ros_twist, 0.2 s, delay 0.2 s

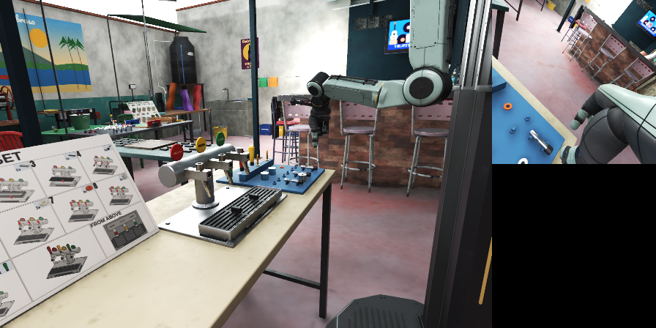R 359 -266 924, 0 0 -100, -1 -100 0, 19, tips 20 30 148, 20 82 150, 8 52 90, -13 48 80. Base. Camera 261 948 1149, 31 -92 -25, -95 -31 -4

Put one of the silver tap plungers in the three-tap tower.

twist: {linear: {x: -0.004, y: -0.001, z: -0.127}, angular: {x: 0.00, y: 0.01, z: -0.21}}
gripper: {position: 0.019}
thumb: {thumb_x: 0.000, thumb_y: 0.000, thumb_z: 0.000}
index: {index_x: 0.000, index_y: 0.000, index_z: 0.000}
middle: {middle_x: 0.000, middle_y: 0.000, middle_z: 0.000}
ring: {ring_x: 0.000, ring_y: 0.000, ring_z: 0.000}
cmd_vel: {linear: {x: 0.000, y: 0.000}, angular: {z: 0.00}}
